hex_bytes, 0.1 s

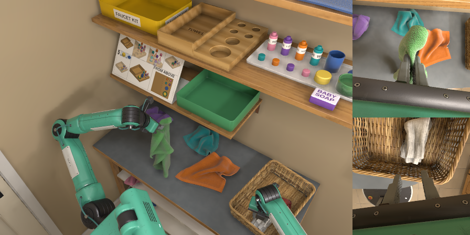R 318 1221 585, 4 100 7, 89 0 -46, 37. L -109 982 912, 47 76 44, 68 -1 -73, 6. Base. Camera 1362, -3 71 70, 100 4 0

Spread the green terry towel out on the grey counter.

800800800800800800AAF800800800800800800F2C800800800
